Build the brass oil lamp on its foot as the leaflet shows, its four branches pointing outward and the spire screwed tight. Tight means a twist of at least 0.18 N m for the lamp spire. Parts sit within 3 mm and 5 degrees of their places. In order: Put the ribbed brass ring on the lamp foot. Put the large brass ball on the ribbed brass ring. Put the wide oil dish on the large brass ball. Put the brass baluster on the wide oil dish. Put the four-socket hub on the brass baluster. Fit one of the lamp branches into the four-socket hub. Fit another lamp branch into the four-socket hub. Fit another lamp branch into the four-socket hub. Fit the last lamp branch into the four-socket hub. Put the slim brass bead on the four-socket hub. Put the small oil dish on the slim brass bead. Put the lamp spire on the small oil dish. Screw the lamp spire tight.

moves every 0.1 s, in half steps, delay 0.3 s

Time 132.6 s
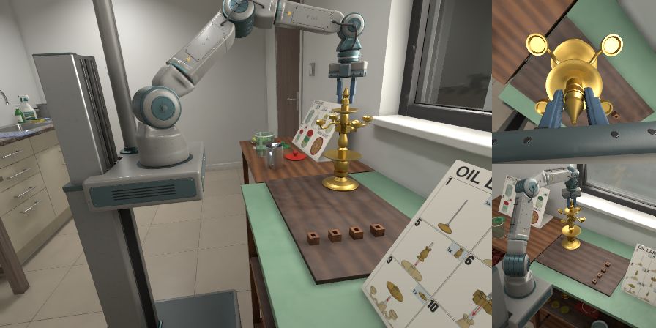C520 R586525474500600500577500437028e499454474

R500500500500568500500
R500500500500550500500
R500500500500528500500
hold
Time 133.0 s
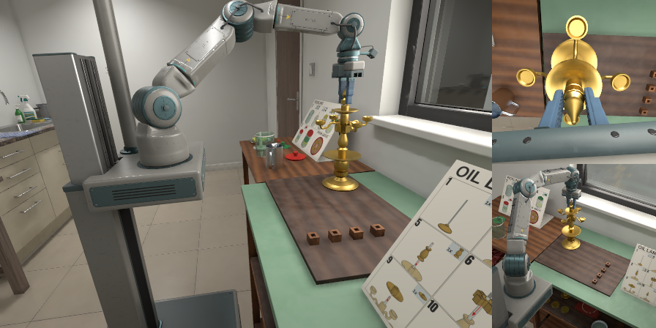C520 R586525474500600500519500402028e499457478

hold
R500500500500500500513
hold
hold
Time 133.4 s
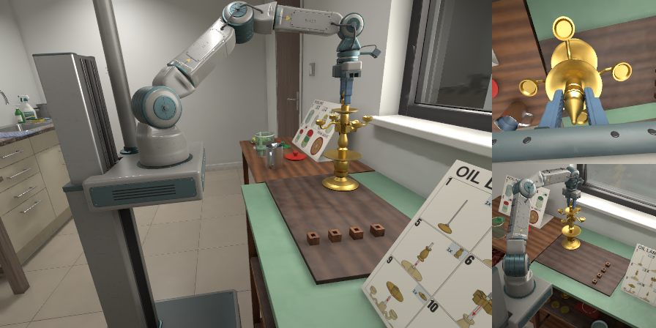C520 R586525474500600500502500400028e499458480

hold
R500500498500494500500
R500500498500472500500
R500500500500444500500
R500500500500414500500
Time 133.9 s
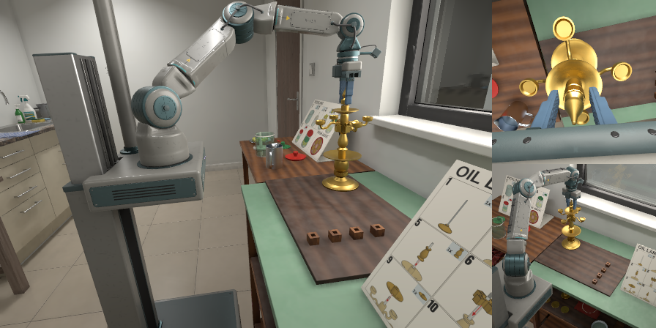C520 R586525474500600500502500400041e499458480

R500500500500392500500e502490482
R500500498500382500500
R500500500500380500500
R500498500500382500500
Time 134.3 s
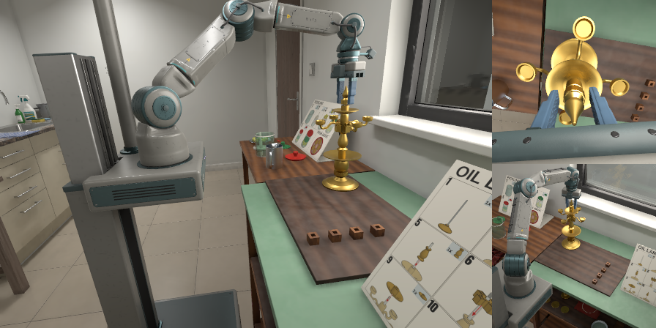C520 R586525474500600500545500411041e499457477

R500498500500382500500
R500500500500380500500
R500500498500380500500
R500500498502380500500
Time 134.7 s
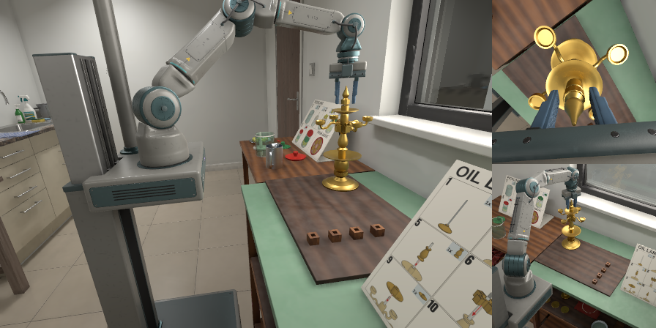C520 R586525474500600500596499474041e499454473

R500498500502382500500
R500500500500382500500
R498500500500382500500e504496483
R500500500500380500500
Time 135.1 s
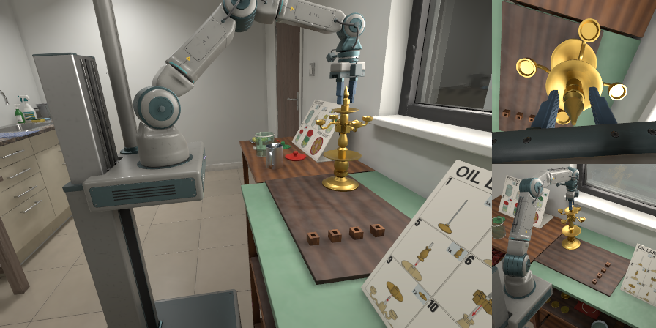C520 R587525474501600501584499554041e500451467

R500500500500380500500
R500500500500380500500
R500500500500382500500
R500500500500382500500
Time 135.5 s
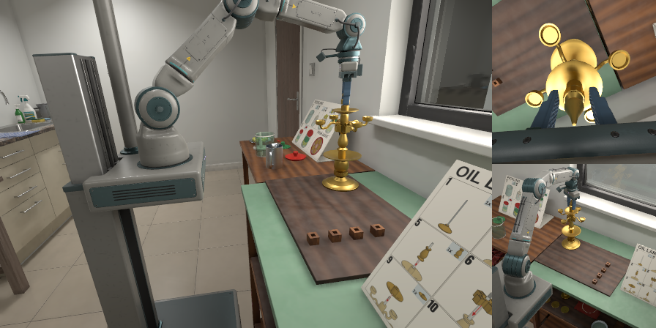C520 R586525474501600500516499599041e500450463

R500500500500380500500
R500498500500380500500
R500498500500382500500
R500500500500382500500
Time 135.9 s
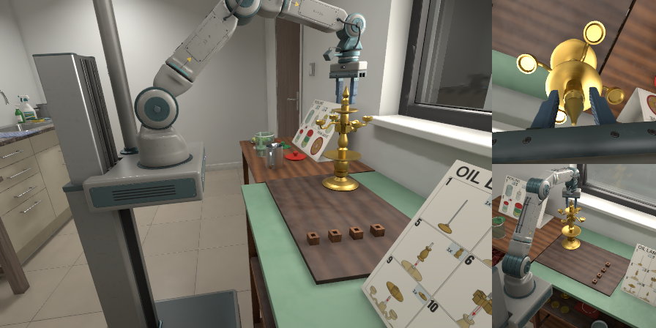C520 R587525473500600500438500578041e502449457

R500500500500380500500
R500500500500380500500
R500500500500382500500
R498500500500382500500
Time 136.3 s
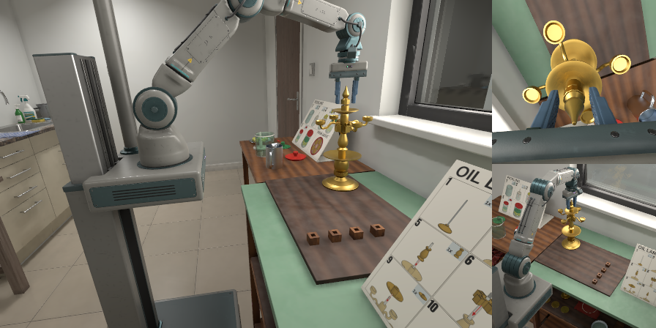C520 R587525473500600500400500506041e503449452

R500500500502380500500e505500481
R500500500502380500500
R500500500500384500500
R500500498500396500500
